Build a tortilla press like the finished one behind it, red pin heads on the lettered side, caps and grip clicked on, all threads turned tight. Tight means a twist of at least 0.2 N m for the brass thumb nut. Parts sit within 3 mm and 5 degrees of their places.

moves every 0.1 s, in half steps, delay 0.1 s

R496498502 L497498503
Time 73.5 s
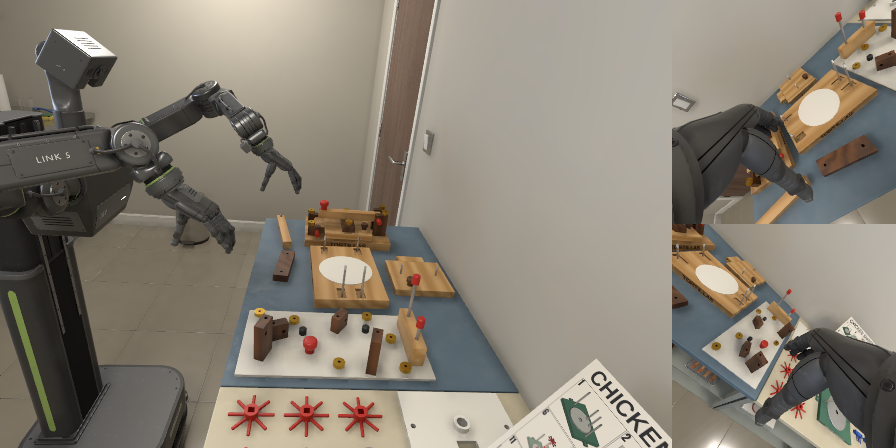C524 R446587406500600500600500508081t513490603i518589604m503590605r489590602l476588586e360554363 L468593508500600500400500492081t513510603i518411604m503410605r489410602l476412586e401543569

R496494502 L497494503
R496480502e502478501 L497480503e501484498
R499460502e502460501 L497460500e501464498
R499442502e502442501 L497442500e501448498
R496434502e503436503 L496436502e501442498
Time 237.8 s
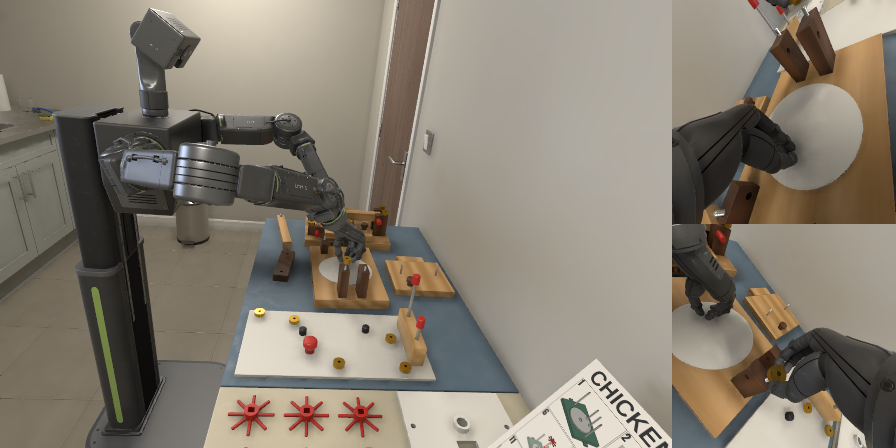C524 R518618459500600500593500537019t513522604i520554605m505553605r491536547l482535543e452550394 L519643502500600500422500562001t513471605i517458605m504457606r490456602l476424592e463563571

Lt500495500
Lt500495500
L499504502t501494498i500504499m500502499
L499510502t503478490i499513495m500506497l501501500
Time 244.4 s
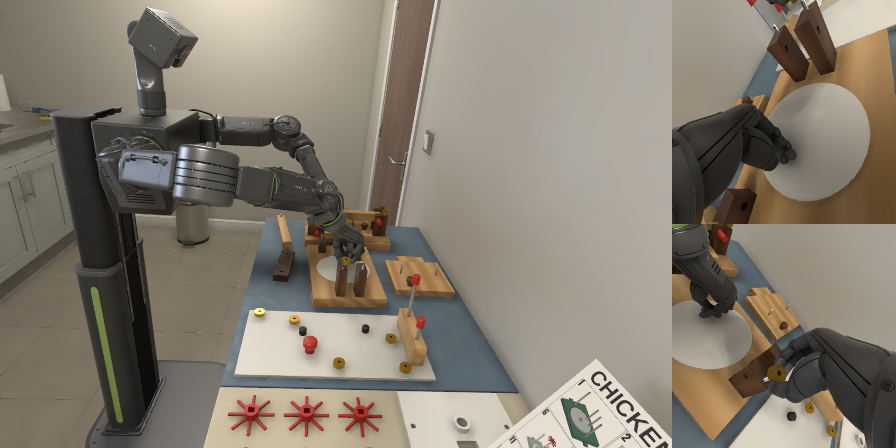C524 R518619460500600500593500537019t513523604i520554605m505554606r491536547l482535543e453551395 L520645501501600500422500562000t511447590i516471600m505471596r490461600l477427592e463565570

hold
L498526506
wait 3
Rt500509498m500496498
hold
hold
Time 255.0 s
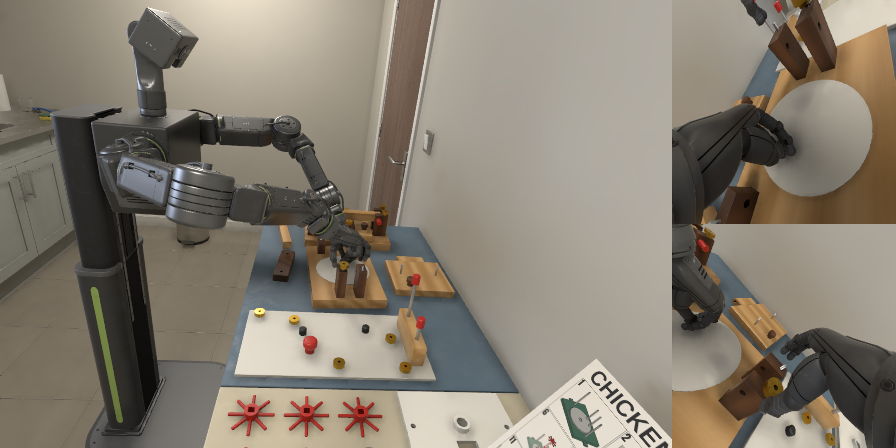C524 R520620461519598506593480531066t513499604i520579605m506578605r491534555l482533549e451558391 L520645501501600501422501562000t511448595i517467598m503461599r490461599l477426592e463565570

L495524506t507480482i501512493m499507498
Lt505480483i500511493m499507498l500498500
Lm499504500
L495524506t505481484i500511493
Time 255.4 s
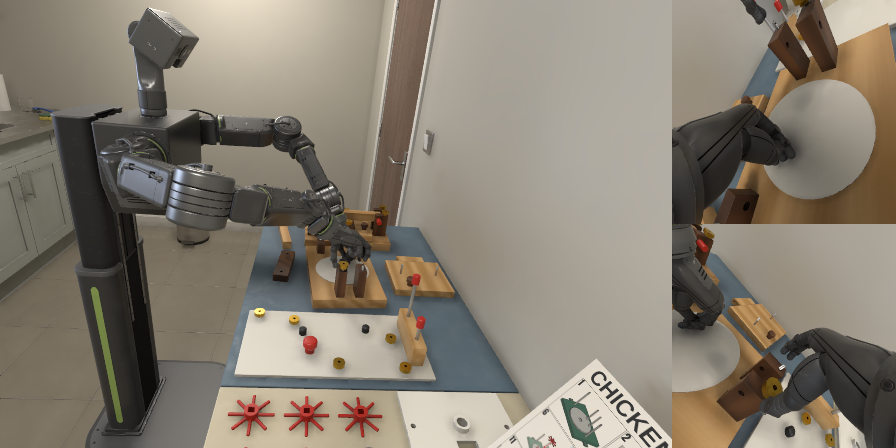C524 R520620461520598506593479531066t512499604i520579605m506578605r491534555l482533550e451558391 L520645501501600501422500562000t513445593i516471597m504466598r491464598l477429593e463566570

Lt504482486i500511493
Lt502487492i501507496m499501500
Lt501492498i502504498m498497502l500499500
Lt499499503i502501500m497495503
Lt499505507i503496502m497492504l500499500
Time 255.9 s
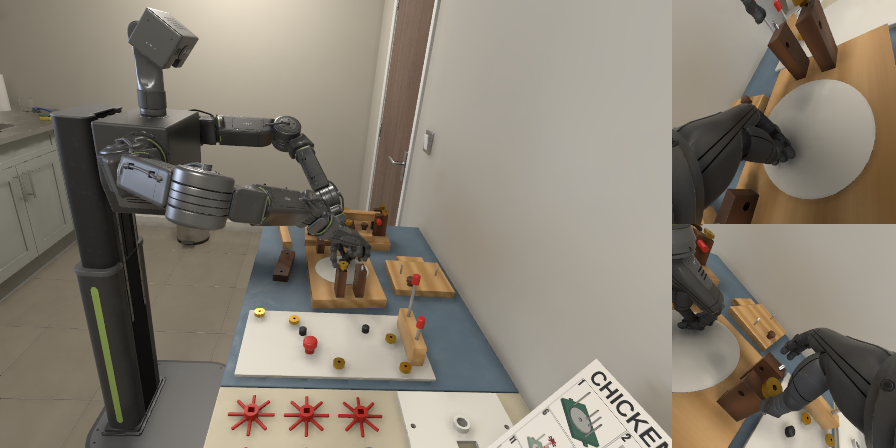C524 R520620461520598506593479531066t512499604i520579605m506578605r491534555l482533550e451558391 L520645501501600501422500562000t511445595i517471597m504468598r491464598l477427592e463566570

Lt500513509i504491504m496490505l500498499
R502500504 Lt501510506i503495503m497492504
R510502519 Lt502502500i501500502m498497503l500499500
R518502535 Lt505489488i500508498m500502501l501500500
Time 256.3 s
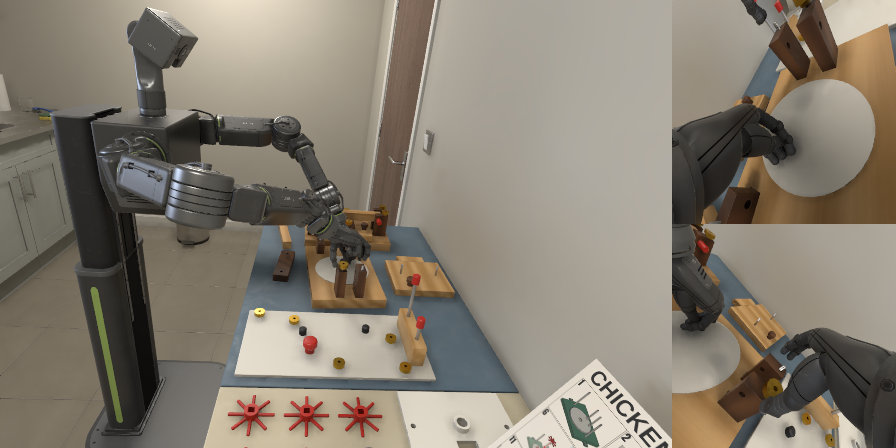C524 R520620461520598506593479531066t512499604i520579605m506578605r491534555l482533550e451558391 L520645502501600500422501562000t511443597i518467598m503463599r490463599l477427592e463566570

R531502541e532494539 Lt507479476i499513494m500506498l500501500
R542500534 Lt507481479i500512493
R547500512t500503501 Lt508485485i499513492m500505499
R546500488t499503501 Lt506487488i499512493l500501500
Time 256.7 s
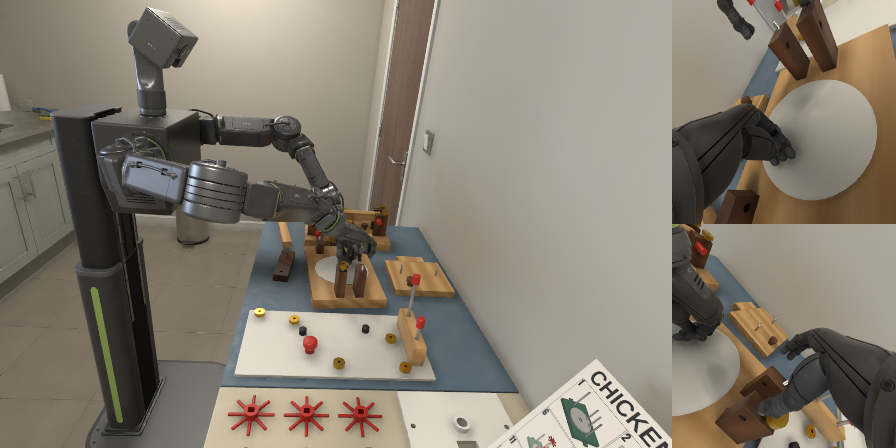C524 R525620467519598506593480531068t513498604i520579605m506578605r491534555l482533550e455558396 L520645501501600500422500562000t512440591i516471597m504466598r491465598l477428592e463566570

R529500467t499503501
R510500456t497502500 Lt507485487m500504500
R485502459 Lt507485486l500501500
R466502469t497498499 Lt505489490i500507496m499502500
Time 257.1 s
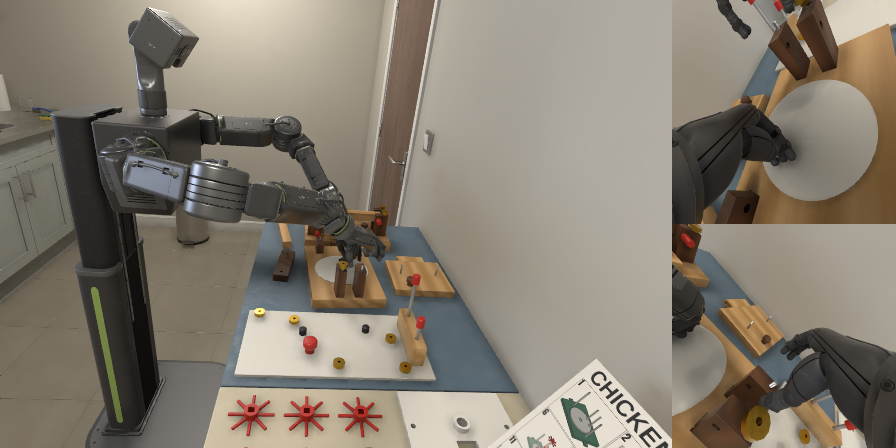C524 R529620462520598506593479531062t514504605i520579605m506578605r491534555l482533550e456557397 L520645501500600500422500562000t511441592i516473597m504467598r491465598l477429592e463566570

R457500493t498496499 Lt504495495i501503499m499499501l500499500
R455500517t500493499e492502491 Lt502501500i501499502m498497503l500499500
R470500537t502492499e506496508 Lt502508504i502494505m497495504l500499500
R488502550t506493500 Lt502514507i502488507m496492505l500498499
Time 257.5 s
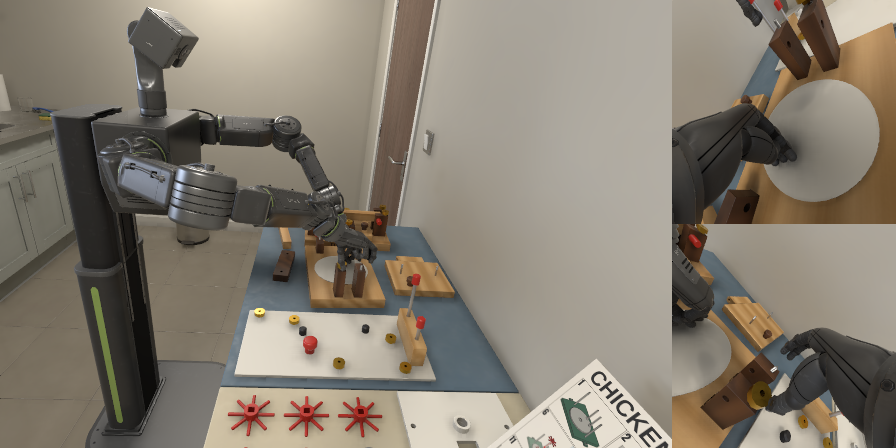C524 R523621460520598506593479531063t506503604i520579605m506578605r491534555l482533550e452558392 L520645501500600501422500562000t510443592i517475597m505468598r491465598l477429592e463565570

R514500550t510496501 Lt501521509i503483508m496490506
R534500541t514501502 Lt500521509i505482508
R549500519t515507502 Lt500521509m495489506l501500500
R550502492t507511502 Lt499521509l500501500
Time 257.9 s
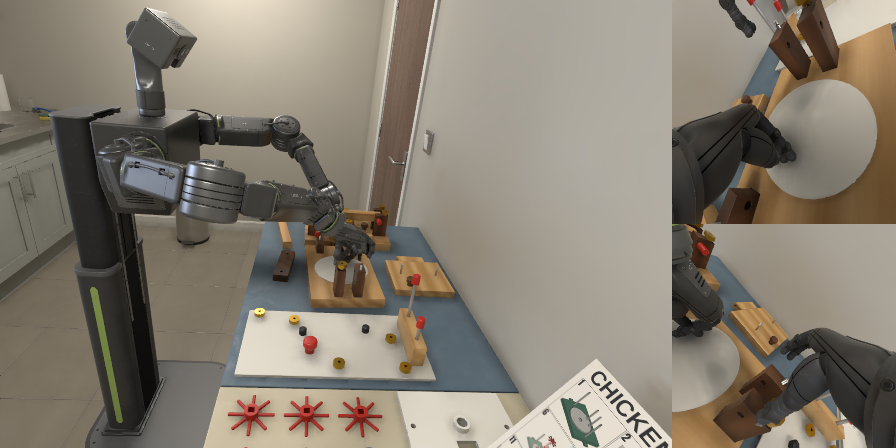C524 R524620467520598506593480531075t515491603i520579605m506578605r491534555l482533550e455558396 L519645502501600501422500562000t511446591i516473599m505469598r490463599l477427592e463566570

R532504467t501508501 Lt499521509i505482508
R511502455t496503500 Lt498522509i506482508m494487507
R487502459t495501500 Li506481508
R468502469t495498500e473498467 Lm493486507l500501500
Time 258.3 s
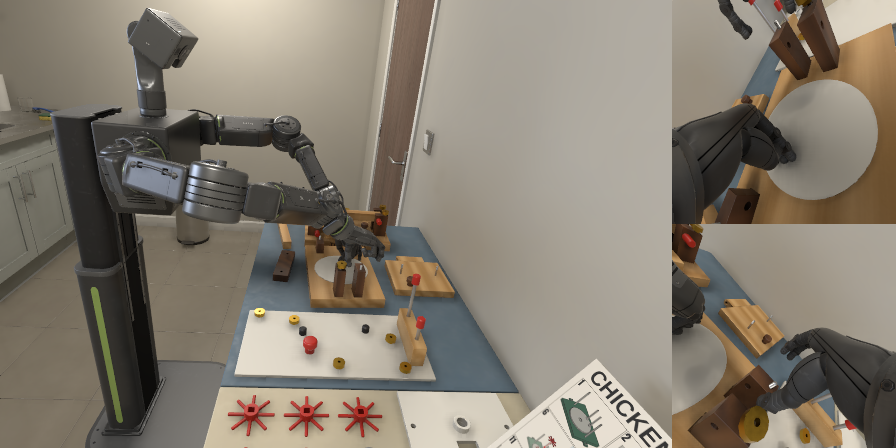C524 R529621462520598506593479531063t517503605i520579605m506578605r491534555l482533550e455558397 L519645502501600501422500562000t511447590i515473598m505470597r490463599l477428592e463565570

R458502491t495496500
R457502514t497493499
R471502536t501492499 Ll500501500
R488502550t504492499 L499524502m492485508
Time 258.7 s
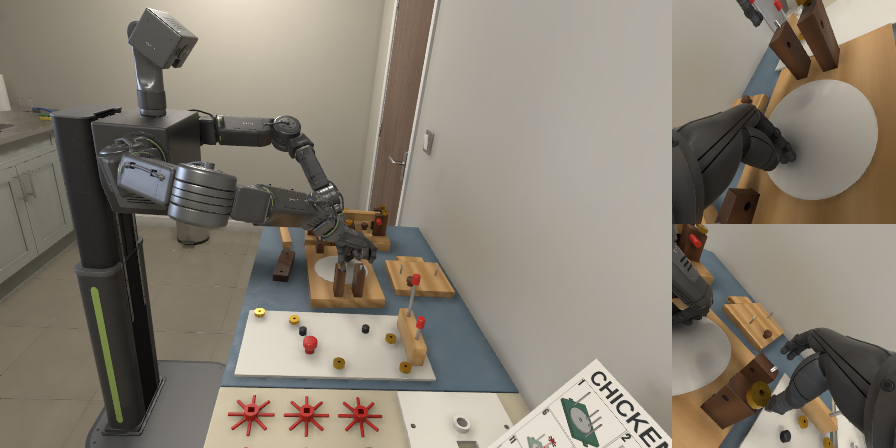C524 R523621460520598506593479531063t506503604i520579605m506578605r491534555l482533550e452558392 L519645502501600501422500562000t511447590i515474598m505471596r490463599l477429592e463565570

R514500550t508496500
R534500541t511501501 L499524502m491485508l500501500
R549500516t513507502
R549502491t505509501e510496513
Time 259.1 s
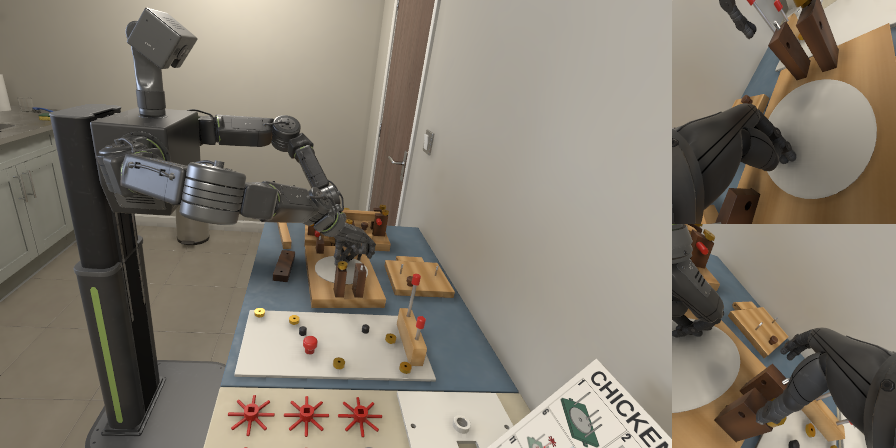C524 R525621467519598506593480531073t515492603i520579605m506578605r491534555l482533550e455558396 L519645502501600501422500562000t511447590i515473599m505471596r490463599l477430592e463566570

R532502467t501507501e494494492 Ll500501500
R511500455t498505501e482494478
R485502459t496502500e476498470
R467502468t494498500 Ll500501500
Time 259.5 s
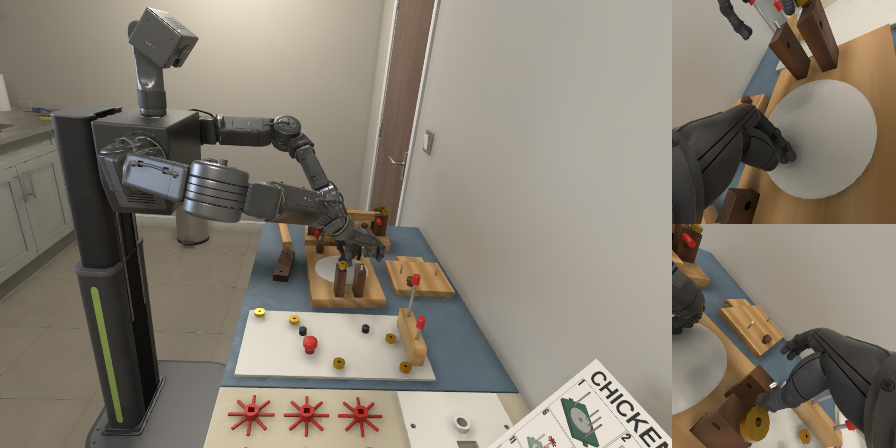C524 R529621462520598506593479531062t519504605i520579605m506578605r491534555l482533550e456558397 L519645502501600501422500562000t511447590i515473599m505471596r490463599l477431592e463565570

R455502492t493494499
R454504512t496490499
R460502517t500488499
R470502512t505490499 Ll500501500
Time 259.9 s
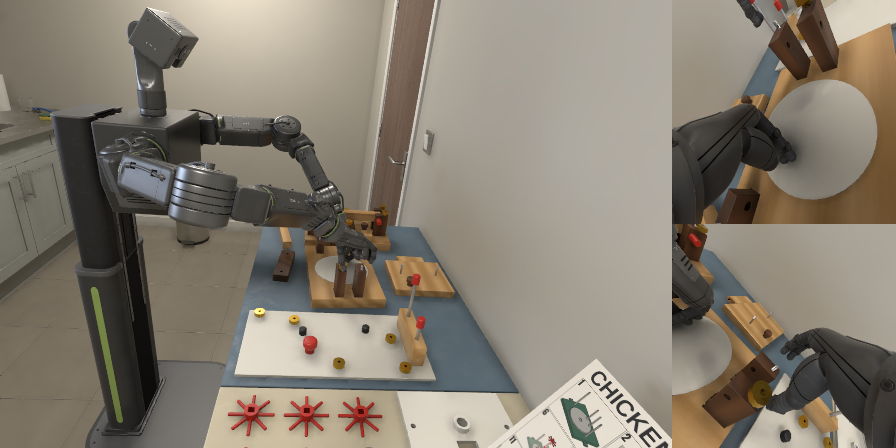C524 R523621460520598506593479531063t506503604i520579605m506578605r491534555l482533550e452558392 L520645502501600501422500562000t511447590i515473598m505471596r490463599l477432592e463565570

R482500503t507494500
Rt504500500
Rt502503501 Li505481508l500501500
hold
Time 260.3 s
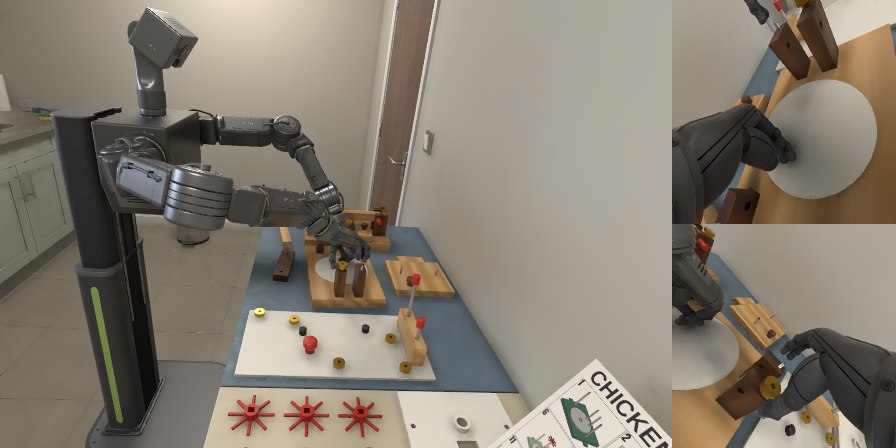C524 R520621461520598506593479531069t512496604i520579605m506578605r491534555l482533550e450558391 L519645502501600501422500562000t511447590i515473599m505471596r490463599l476433592e463565570

Rt500503501
Lm491484508
Li505481508l501501500
hold
R504500511
R512500533 Lt498522510
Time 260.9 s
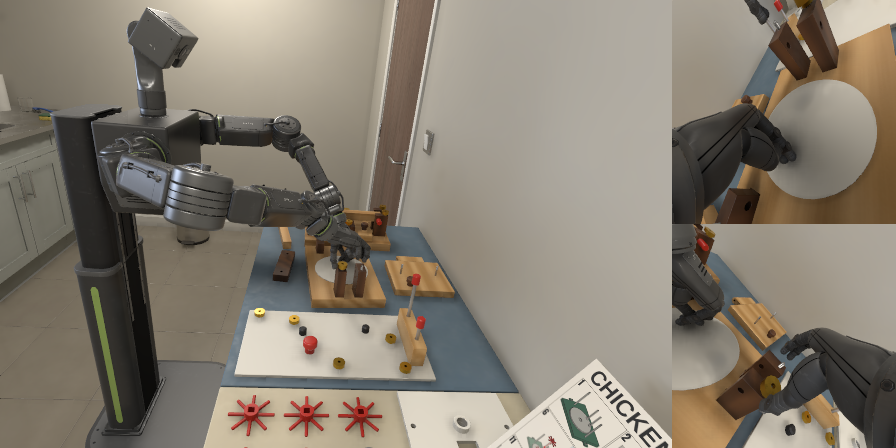C524 R520621461520598506593479531066t513500605i520579605m506578605r491534555l482533550e450558391 L519645502501600501422500562000t511447590i516473599m505471596r490463599l477434592e463565570

R524502546
R537502543
R545502524t500502500
R548502498e515496520
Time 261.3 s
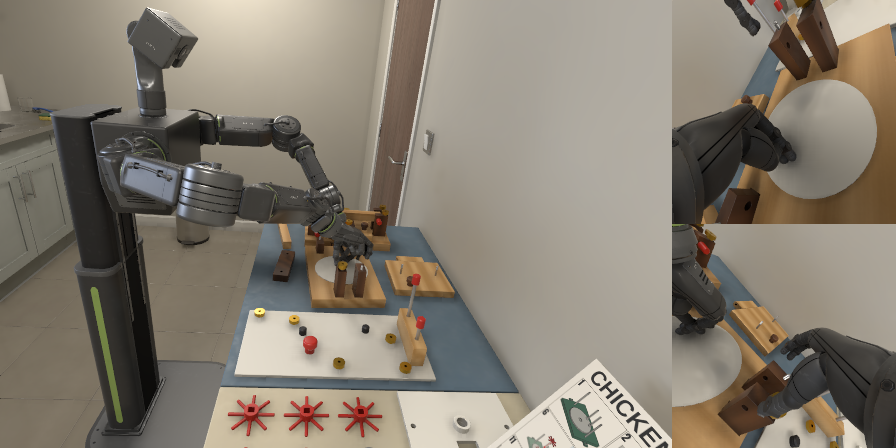C524 R523621466520598506593479531069t513497605i520579605m506578605r491534555l482533550e455559396 L519645502501600501422500562000t511447590i516473599m505471596r490463599l477435592e463565570

R539500475t499503500e502492504
R520500460t499501500
R498502455
R476502463t498498499
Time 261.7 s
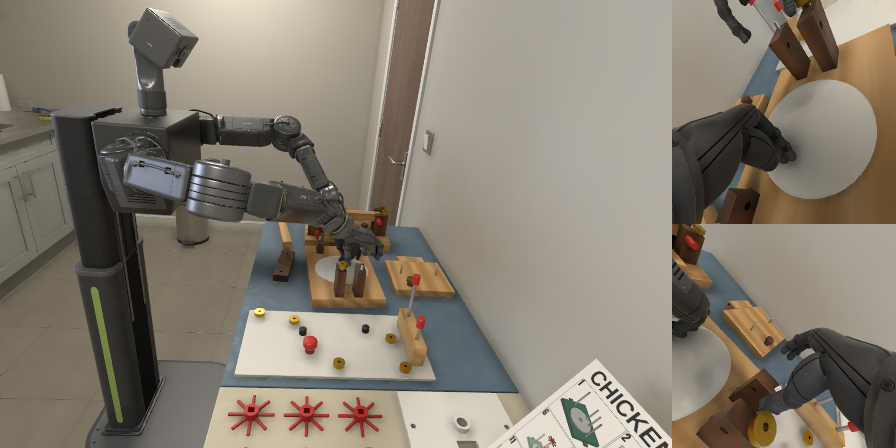C524 R529621464520598506593479531064t514502605i520579605m506578605r491534555l482533550e456558397 L519645502501600501422500562000t511447590i516473599m505471596r490463599l477435592e463565570

R461502478t497495499
R455502502t498491499
R458502525t501488499
R476502545t504489499
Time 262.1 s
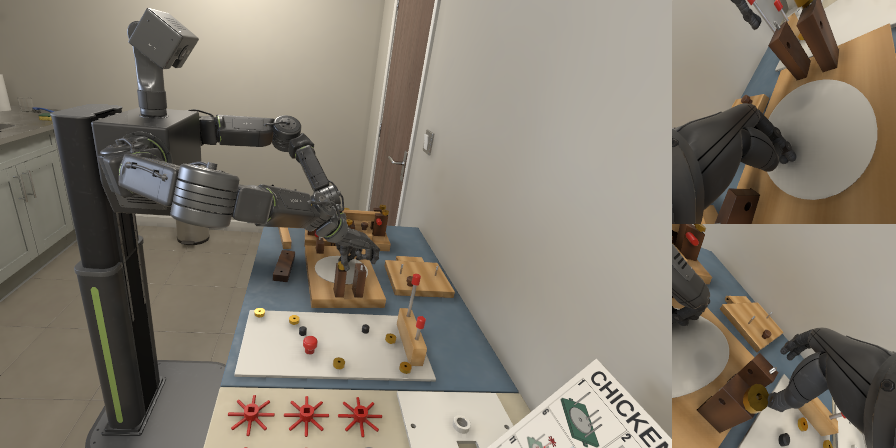C524 R525621459520598506593479531059t508507605i520579605m506578605r491534555l482533550e452558392 L520645502501600501422500562000t511447590i516473598m506471596r490463599l477435592e463565570

R499500551t508493500
R526500544t510498501e531494538
R541500526t509502501e526492534
R547502500t504505501
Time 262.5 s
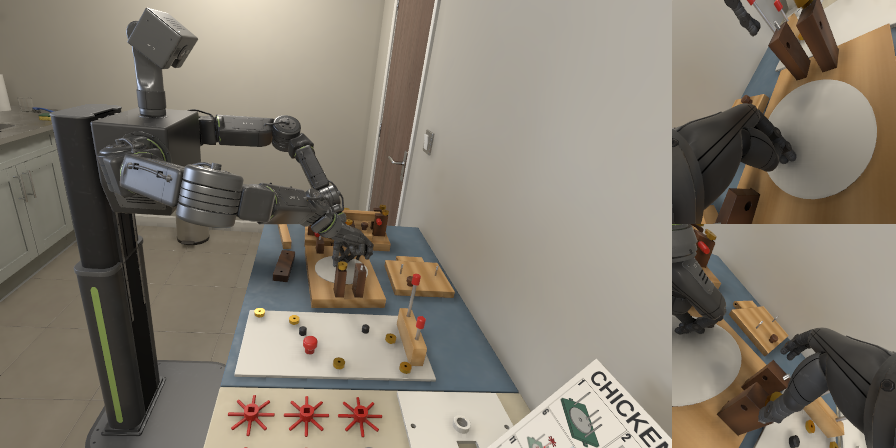C524 R523621466520598506593479531073t512493603i520579605m506578605r491534555l482533550e455559396 L519645502501600501422500562000t511447590i516473599m506471596r490463599l477435592e463565570

R537502476t500505501
R520500460t497504500
R498500455t494503500
R476502460t493501500
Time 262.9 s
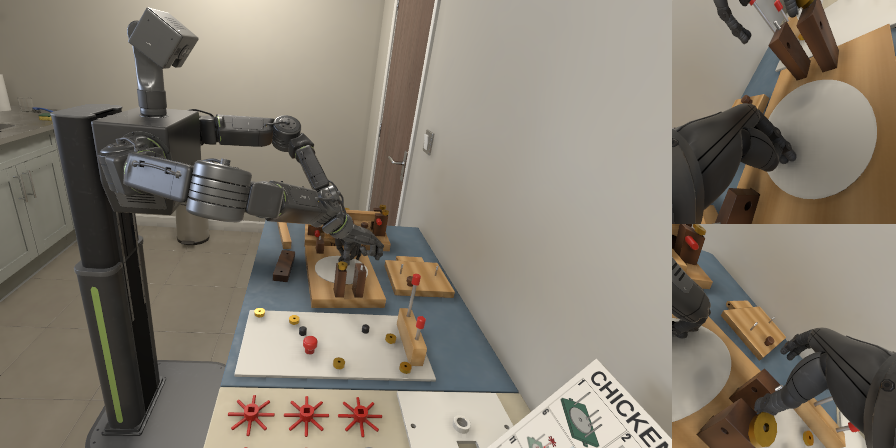C524 R529621464520598506593479531066t518500605i520579605m506578605r491534555l482533550e456558397 L519645502501600500422500562000t511447590i516473599m506471596r490463599l477435592e463565570

R459502477t493496499
R453502500t495492499
R460502524t499489499
R477502543t503489499e514498517
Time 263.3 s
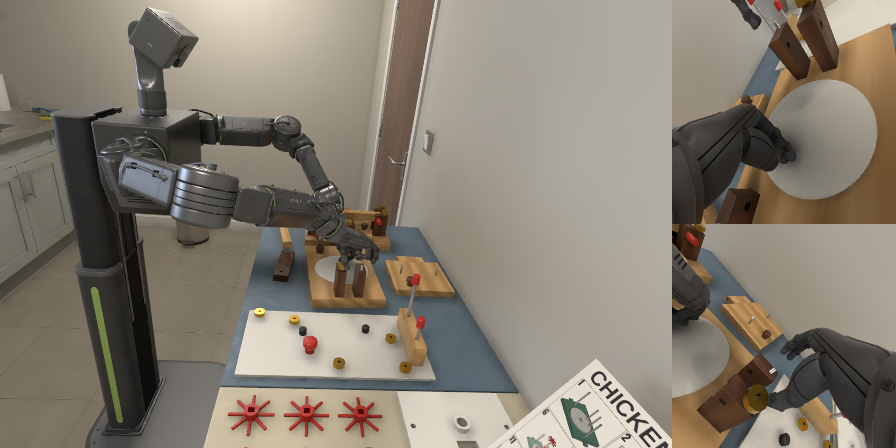C524 R524621460520598506593479531059t507507605i520579605m506578605r491534555l482533550e452558392 L520645502501600501422500562000t511447590i516473598m506471596r490463599l477435592e463565570

R501502550t508492500
R524502546t511497501
R541500526t511502501
R548502501t507506501
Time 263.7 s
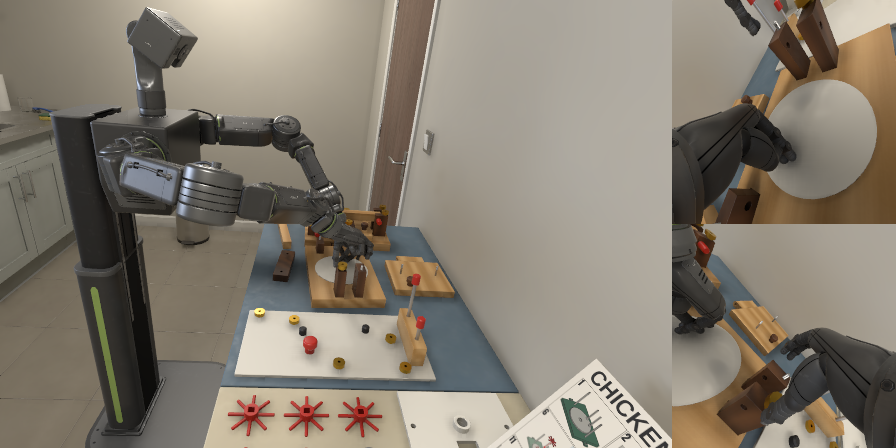C524 R523621466520598506593479531074t510492603i520579605m506578605r491534555l482533550e455558396 L519645502501600501422500562000t511447590i516473599m506471596r490463599l477435592e463565570

R537500476t502506501
R520500460t499505501
R504492454t496504500
R496478458t493501500e474482471
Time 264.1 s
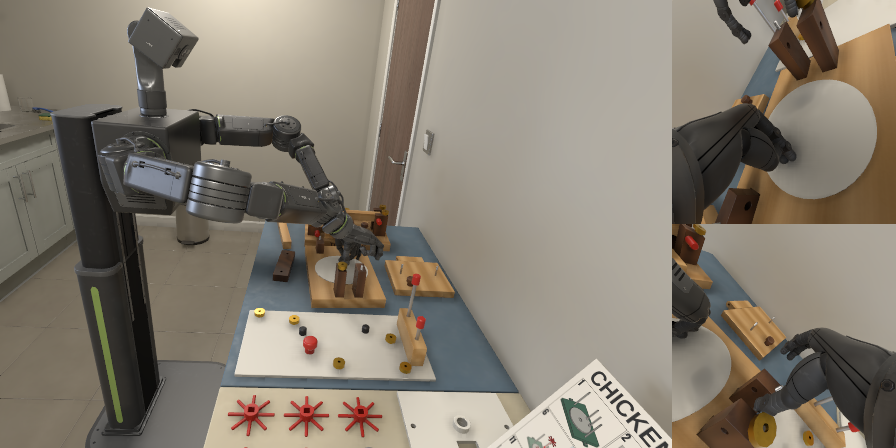C524 R529621464520598506593479531066t519500605i520579605m506578605r491534555l482533550e456558397 L519645502501600501422500562000t511447590i516473599m506471596r490463599l477435592e463565570

R493470468t492498499
R495474483t495496500
Rt499498500
Rt501499500
